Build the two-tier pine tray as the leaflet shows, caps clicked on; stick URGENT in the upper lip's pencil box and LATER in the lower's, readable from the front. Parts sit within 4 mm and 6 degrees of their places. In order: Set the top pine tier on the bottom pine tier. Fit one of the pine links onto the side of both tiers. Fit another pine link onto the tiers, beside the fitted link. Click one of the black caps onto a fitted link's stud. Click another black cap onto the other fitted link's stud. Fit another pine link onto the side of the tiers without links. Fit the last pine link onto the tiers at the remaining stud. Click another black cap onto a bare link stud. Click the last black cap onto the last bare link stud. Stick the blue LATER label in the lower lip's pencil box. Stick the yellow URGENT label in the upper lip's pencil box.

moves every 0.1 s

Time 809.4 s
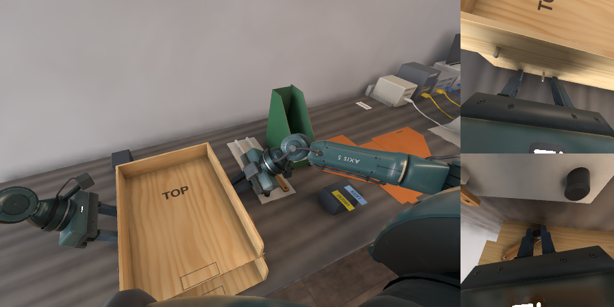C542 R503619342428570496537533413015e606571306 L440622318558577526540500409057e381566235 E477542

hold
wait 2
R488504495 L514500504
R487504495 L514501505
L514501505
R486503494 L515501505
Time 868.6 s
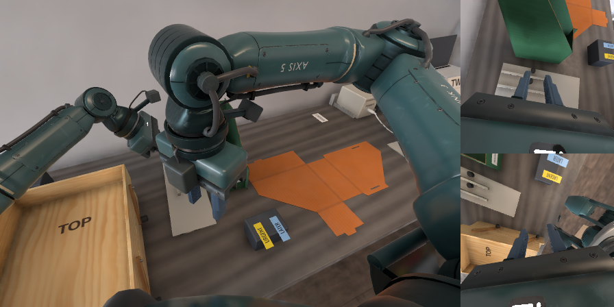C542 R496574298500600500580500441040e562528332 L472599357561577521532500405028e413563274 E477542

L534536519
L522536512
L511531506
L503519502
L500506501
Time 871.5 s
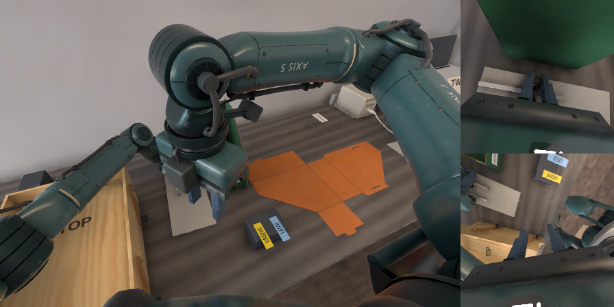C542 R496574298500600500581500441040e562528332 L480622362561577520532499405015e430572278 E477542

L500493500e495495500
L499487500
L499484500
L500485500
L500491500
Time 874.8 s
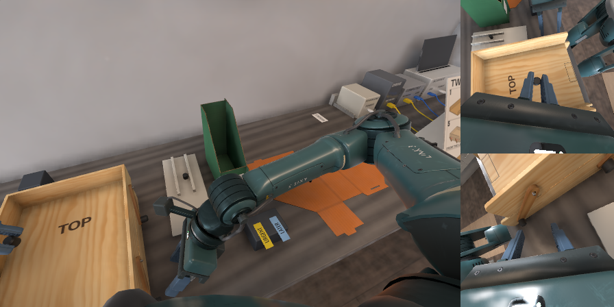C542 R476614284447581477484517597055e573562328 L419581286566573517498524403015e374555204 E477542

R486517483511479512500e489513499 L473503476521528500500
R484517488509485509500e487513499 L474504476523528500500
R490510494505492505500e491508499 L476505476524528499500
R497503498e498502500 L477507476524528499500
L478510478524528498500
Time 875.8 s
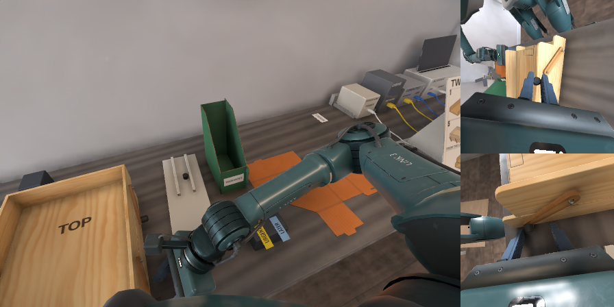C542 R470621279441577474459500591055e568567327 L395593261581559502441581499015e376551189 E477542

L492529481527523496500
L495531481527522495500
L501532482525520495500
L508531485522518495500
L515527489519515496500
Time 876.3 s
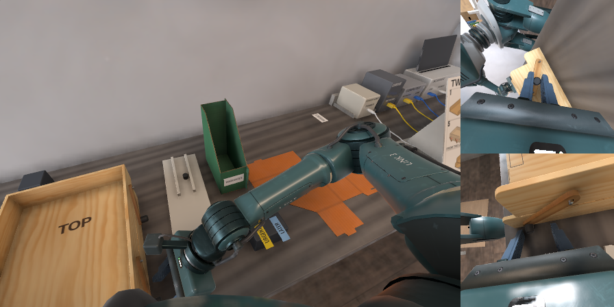C542 R470621279441577474459500591055e568567327 L395609251586551495460572557015e377556189 E477542

L518521492515511497500e501502498
L512511496508506498500
L504502499
hold
L500500500
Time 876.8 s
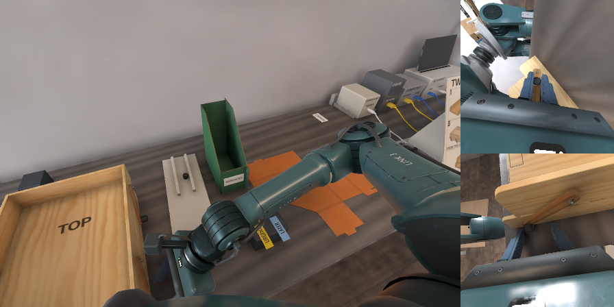C542 R470621279441577474459500591055e568567327 L400615249587549493469564570015e377556189 E477542

L500501500
R499500499 L504505498
R498500498 L508509495
R498500497 L509511494
R498499497500501501500 L509510495
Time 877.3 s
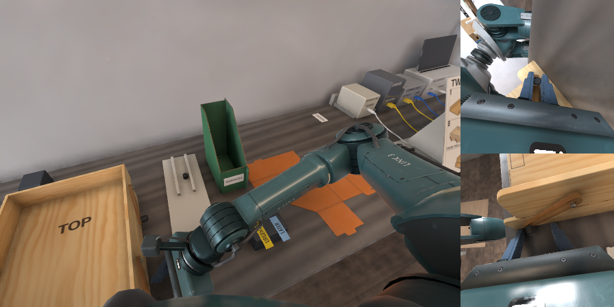C542 R470621278441577474459500591055e568568327 L403619247587549493469565570015e377557188 E477542

R498499497 L507506497500501500500
R498500497 L505502500
R498500497 L504501501
R498500497 L504501501
R499500497 L505500502
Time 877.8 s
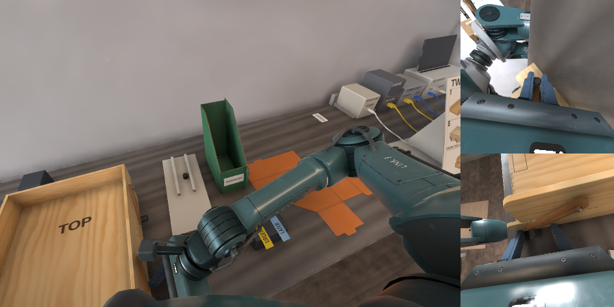C542 R469621276441576474460500592055e566569327 L405620247587549492470565570015e377557188 E477542

R498500498 L506500503
L504500502
hold
hold
R496501498 L505501501
R493502497 L508502502
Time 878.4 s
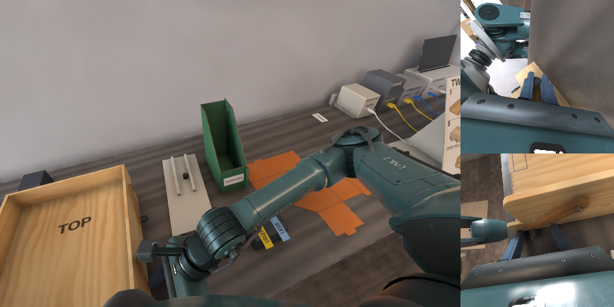C542 R469621276441577475460500592055e566570327 L406620247586550492469565570015e377557188 E477542

R490501496 L511503503
R487500494 L514503504
R487499494499500502500
L512503503
hold
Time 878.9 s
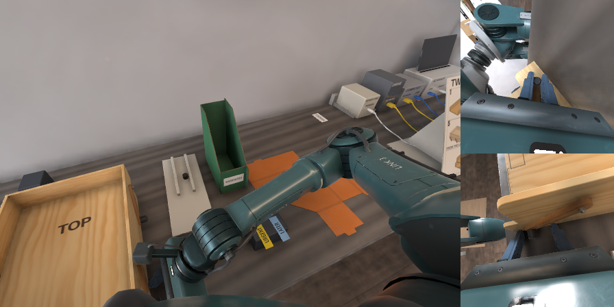C542 R468622277443579476461500592055e564570327 L407620247586550492469565570015e377557188 E477542

hold
R487498494 L513503503
R487500494 L514503504
R486501494 L515503504
R486501494
hold
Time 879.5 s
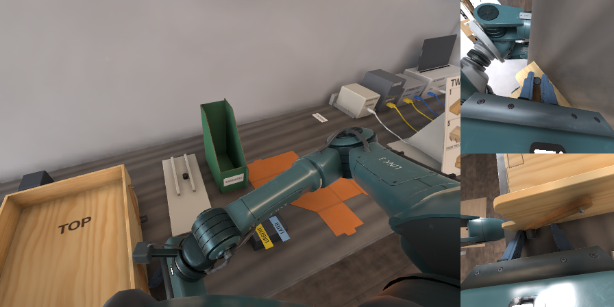C542 R468623277444579475461501592055e564570327 L407620247586551492468565570015e377557188 E477542

hold
R490501495 L511502503
R493500497 L506501502
R497499499 L503500501
R500499501 L500500500
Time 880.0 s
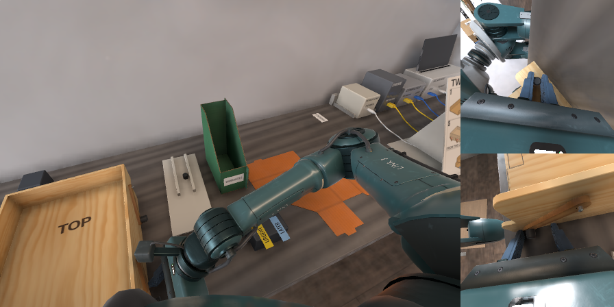C542 R468623277442578475461501592055e565570326 L407620247586550492469565570015e377557188 E477542

R503500502 L498500500
R506500502e507496500 L497500499
R504500502
R501500501
hold
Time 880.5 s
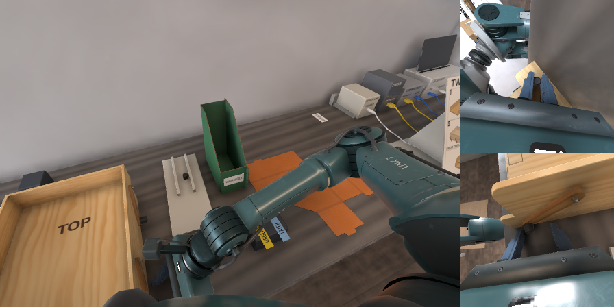C542 R470623278441577475460500592055e568569326 L407620247587549492470565570015e377557188 E477542

hold
L499500500500500500509
hold
L500500500500500500513
hold
hold
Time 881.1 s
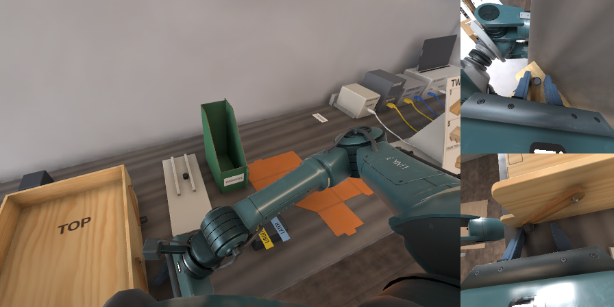C542 R470623278441577475460500592055e568569326 L407620247587549492470565570028e377557188 E477542

hold
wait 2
L497499500
L494498499
L492498499
L490496499499499500500
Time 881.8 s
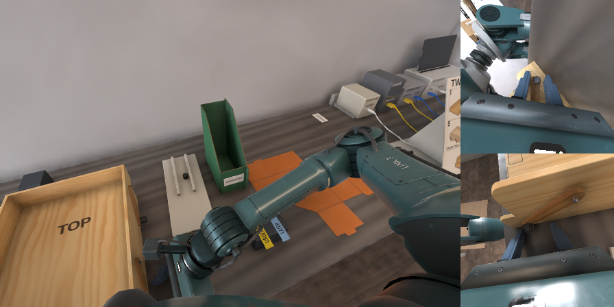C542 R470623278441577475460500592055e568569326 L404620247587549492469565570028e377557188 E477542

L483487500496497501500
L478476500493494502500
L484462500489492503500
L494451501485489504500
L506448504483487504500
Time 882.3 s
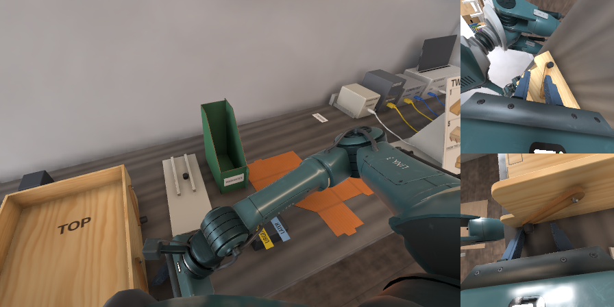C542 R470623278441577475460500592055e568569326 L397600247585553496456575550028e377547185 E477542

L516452509482486504500
L523462520481485504500
L526471530480484504500
L526481537480483504500
L526488541480482504500
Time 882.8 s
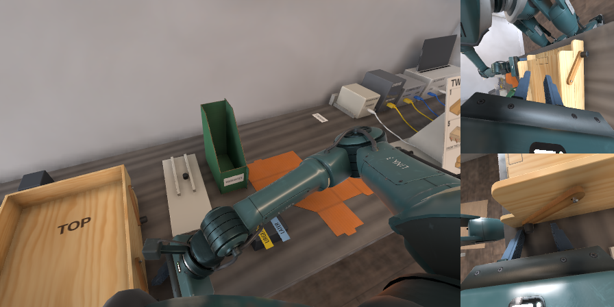C542 R470623278441577475460500592055e568569326 L410583262581559500441580505028e376546186 E477542

L526493542480481503500
L526496542479480503500e497526536
L525498543479479503500
L524499543480479503500
L523502542480479502500
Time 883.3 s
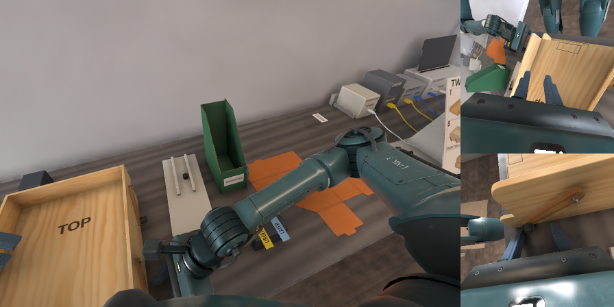C542 R470623278441577475460500592055e568569326 L424582286576565506445569453028e375561207 E477542

L523503543480478502500
L523503543481478502500
L523504542482478502500
L523505543482478501500
L523505544483478501500
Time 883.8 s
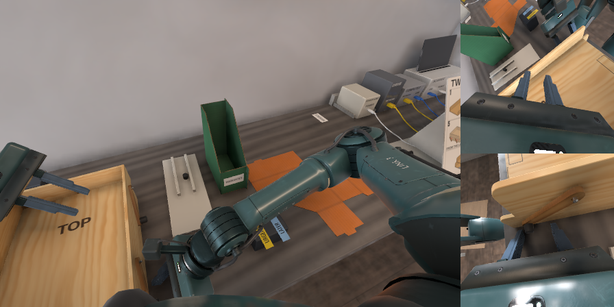C542 R470623278441577475460500592055e568569326 L435583307571570511467546418028e379565231 E477542

L524505544483478501500
L525506544484478500500
L525508545485478500500
L526509545486479500500
L528511546486480499500
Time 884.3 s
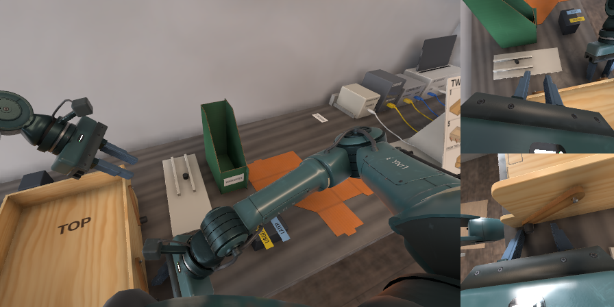C542 R470623278441577475460500592055e568569326 L450587332565574517504518402028e391564254 E477542

L529514546487481499500e531494538
L531520544489483499500e534495535
L532526541491485500500
L529535533495490500500
L524541526
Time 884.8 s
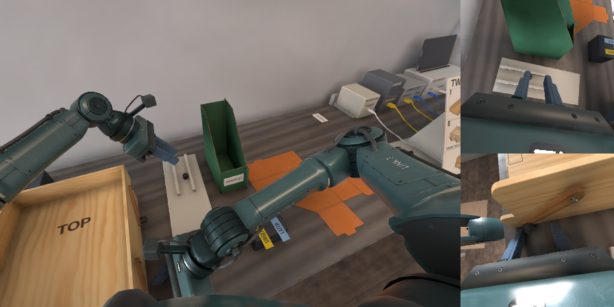C542 R470623278441577475460500592055e567569326 L468602356561577520532499405028e410563272 E477542

L514541516
L506535507
L501521502
hold
hold
hold
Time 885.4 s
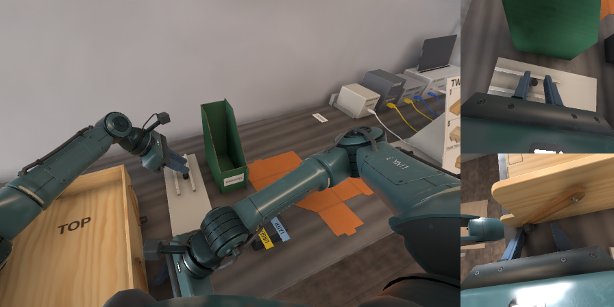C542 R470623278441577475460500592055e568569326 L471613359561577520532500405028e419568275 E477542

hold
hold
L500508500
L499515500
L500516500499500499500
L500513500
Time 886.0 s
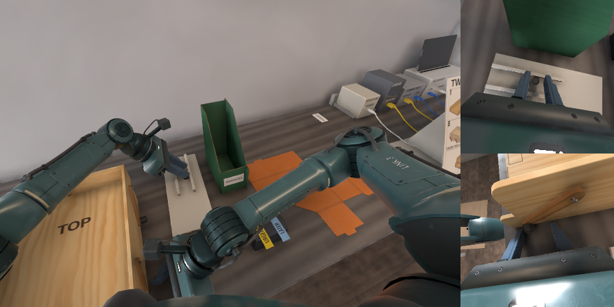C542 R470623278441577475460500592055e568569326 L471618359561577520532499405028e421570275 E477542

L500512500500500500500
L500510500
L500507500
hold
hold
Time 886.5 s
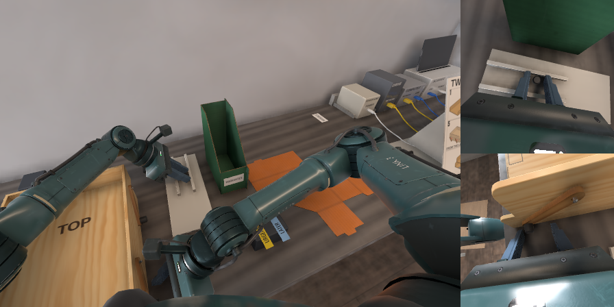C542 R470623278441577475460500592055e568569326 L471622359561577520532499405028e422572275 E477542

L500500500500500500472
hold
hold
L500500500
L500499500
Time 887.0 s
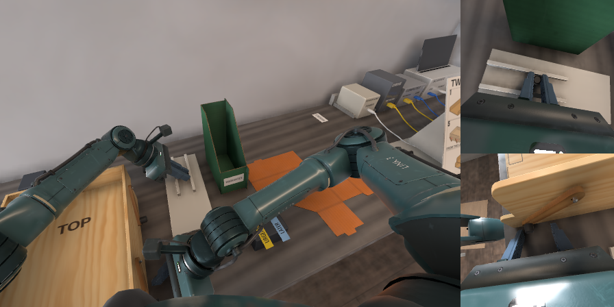C542 R470623278441577475460500592055e568569326 L471622359561577520532499405015e422572275 E477542

L500493500
L500487500
L500484500
L500485500
L500491500
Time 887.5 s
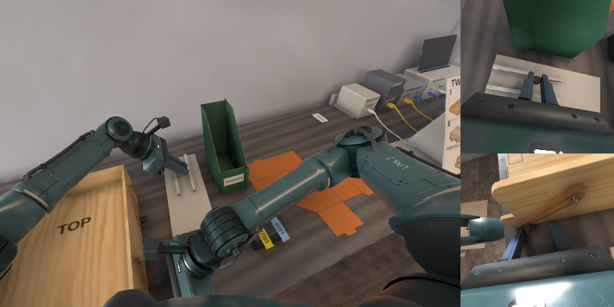C542 R470623278441577475460500592055e568569326 L471616359561577520532499405015e420570275 E477542

hold
hold
L497483497e489491499
R501499500 L492465492
R507494503 L481456483
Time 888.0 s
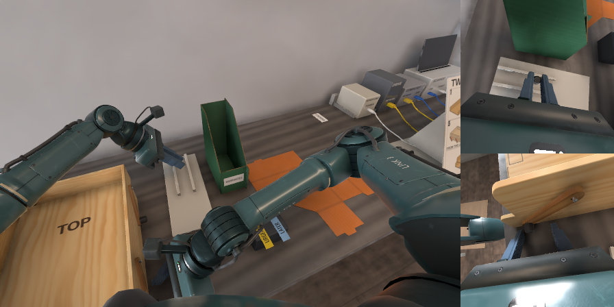C542 R470622278441577474460500592055e568569326 L469608357561577520533499405015e415566274 E477542

R513489506 L472457474501501500500
R518483511 L465462469505506501500
R518479516 L463472467509513502500
R507482530501500498500 L463480469514518503500
R492488543501500496500e497472508 L463486470517520504500e471497470
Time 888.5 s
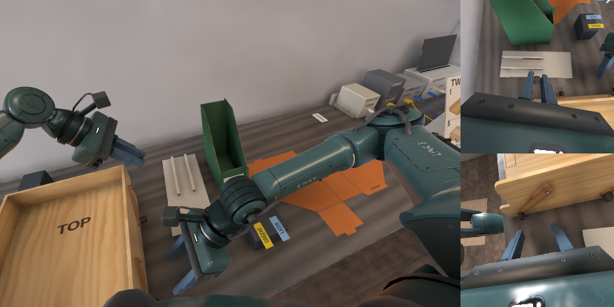C542 R476613289442578475461500592055e578559327 L449589340562576522513517402015e395563260 E477542

R480494551502500495500e484477510 L463489472518522505500
R474498552502500495500e476486509 L465491473519523505500
R473500551502500495500 L467493474520523505500
R472501550502501495500 L467494475521523505500
R472507540502501496500 L468495476521523505500
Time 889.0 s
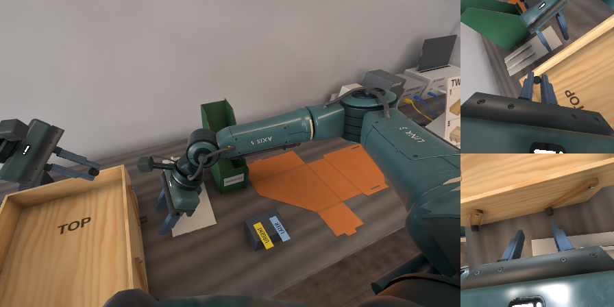C542 R462613317450584478461501592055e565552332 L430584325564573523470552420015e383563243 E477542

R473514528502500497500 L469495476522524506500
R476519512 L469496477523524506500
R481519500 L470497478522524506500
R490513498 L470497478523524507500
R497505499 L469498478523523507500
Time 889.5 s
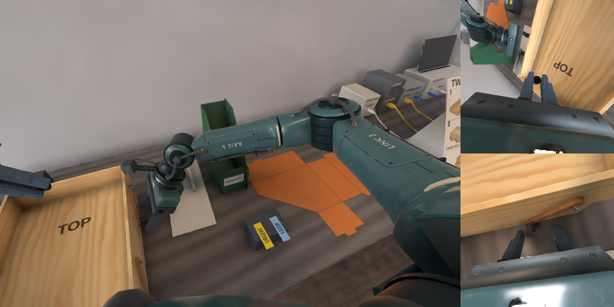C542 R452620321451585479460500592055e552557331 L415582314566571525438570463015e378563228 E477542

L469499477523523507500
L469501478523524507500
L469503478523524507500e496496478
L470505478524523507500
L469508478524522507500
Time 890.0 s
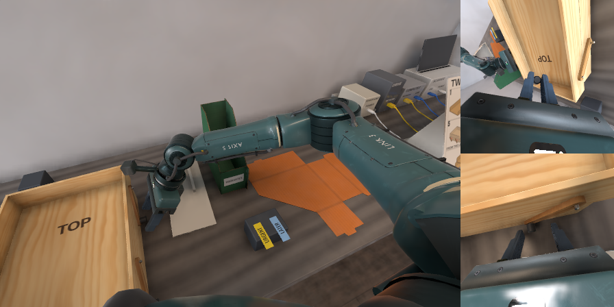C542 R452621321451585479461500592055e552557331 L396584300568568527427561531015e376562215 E477542

L468511479524522507500
L469516480523522508500
L471522482523521508500
L474530485522520507500
L478536487521519507500
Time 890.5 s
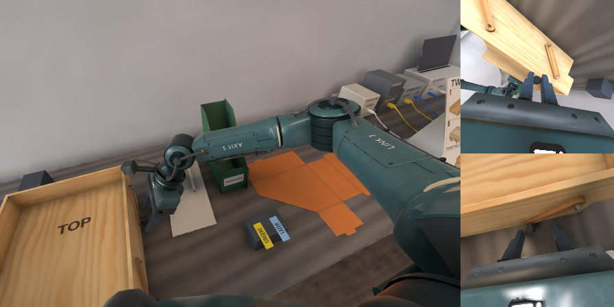C542 R452621321451585479461500592055e552557331 L380596290570565529443528577015e376565208 E477542

L487539492519517507500
L496539496517514506500
L506534501514512505500
L512526505511509504500e504509500
L510514504
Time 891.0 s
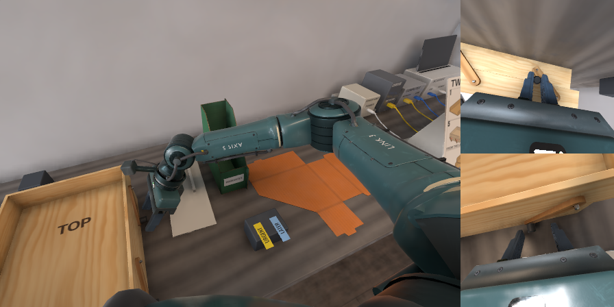C542 R452621321451585479461500592055e552557331 L381614289571564530461501592015e379572208 E477542

L504504501502501501500
R500500500 L500500500
hold
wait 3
L500499501
hold
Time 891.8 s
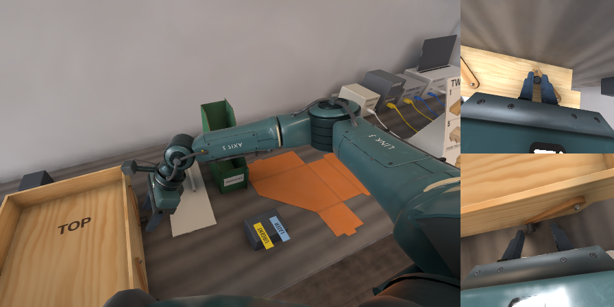C542 R452621321451585479461500592055e552557331 L381614289570564530461500592015e379572207 E477542

hold
hold
R499500499 L502506500
R498499498 L504512501499500500500
R497499498 L505514502499499500500
R497499498 L505513502
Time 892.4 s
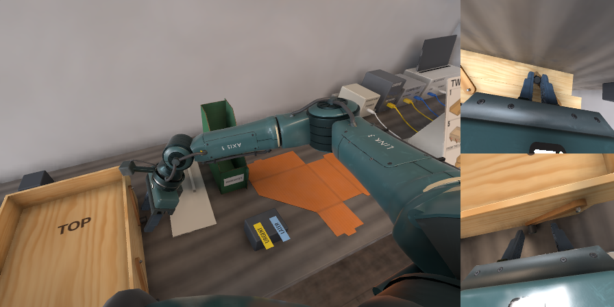C542 R451621320451585479461500592055e551557331 L383618290570565530460501592015e380573208 E477542

R497499498 L504508502
R497499498 L503503502
R498500498500501500500 L503501502
R498500498 L504501502
R497500498 L505501502
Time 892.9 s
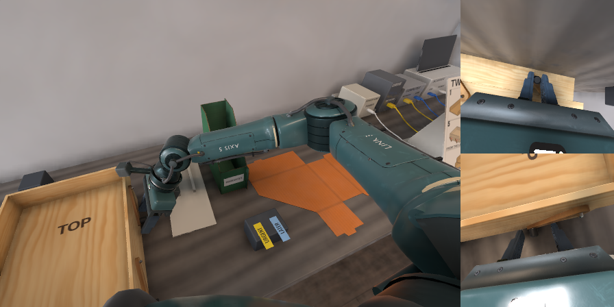C542 R450620319451585480462500592055e550557331 L385620291570565530460501592015e380575208 E477542

L506500502
R499500500
L501499501
hold
L500500500
L501500500
R497501499 L504501502
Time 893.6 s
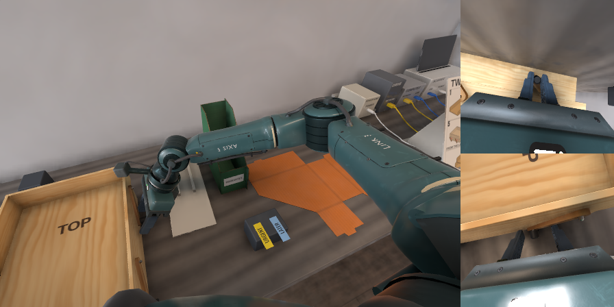C542 R449620319451585480461500592055e549557331 L386620291570565530460501592015e380575208 E477542

R494502497 L507502503
R491502495 L510503504
R488501494 L513504505
L514504506
hold
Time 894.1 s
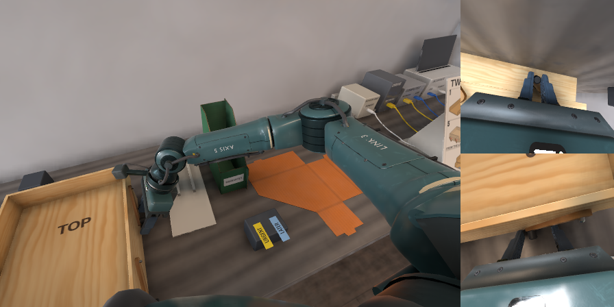C542 R449622320453586480461500592055e547557331 L387620292569566530459500591015e380575208 E477542

hold
R493499496 L509502504
R498499499 L505501502
R502500500 L502500501
R506500502499500502500 L500500499
